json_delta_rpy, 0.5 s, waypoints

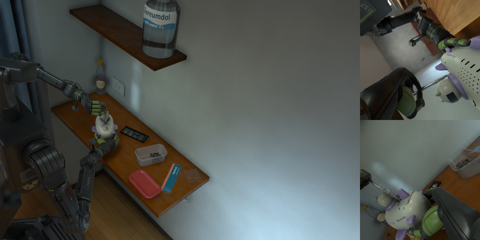R 460 18 80, 46 88 -11, 89 -46 -3, 73, tips 15 3 125, 21 92 126, 4 90 125, -12 85 121, -28 104 102. L 472 21 237, 76 -64 -8, 64 77 -2, 0, tips 16 -38 105, 19 -54 107, 6 -45 63, -10 -43 56, -22 -42 51. Base. Camera -286 -1063 1271, 61 49 -62, 71 -69 14

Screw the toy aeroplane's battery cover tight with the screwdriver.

{"right": {"position": {"x": 0.5, "y": -0.2, "z": -0.5}, "rotation": {"roll": 0.2, "pitch": 0.1, "yaw": 0.0}, "grip": 0.61, "thumb": {"thumb_x": 3.8, "thumb_y": 53.9, "thumb_z": -13.0}, "index": {"index_x": -1.3, "index_y": -37.1, "index_z": -5.0}, "middle": {"middle_x": 0.9, "middle_y": -19.9, "middle_z": -2.3}, "ring": {"ring_x": 0.0, "ring_y": -0.1, "ring_z": 0.0}, "little": {"little_x": -0.1, "little_y": 0.7, "little_z": -0.7}}, "left": {"position": {"x": 0.2, "y": -0.2, "z": -3.9}, "rotation": {"roll": 0.2, "pitch": 0.3, "yaw": -12.0}, "thumb": {"thumb_x": 6.7, "thumb_y": -25.1, "thumb_z": -17.3}, "index": {"index_x": 8.4, "index_y": 29.1, "index_z": -31.1}, "middle": {"middle_x": 0.0, "middle_y": 0.0, "middle_z": 0.1}, "ring": {"ring_x": -0.1, "ring_y": 0.0, "ring_z": -0.1}, "little": {"little_x": 0.4, "little_y": 0.0, "little_z": 0.1}}, "base": {"forward": 0.0, "left": -0.2, "turn_left": 0.0}}
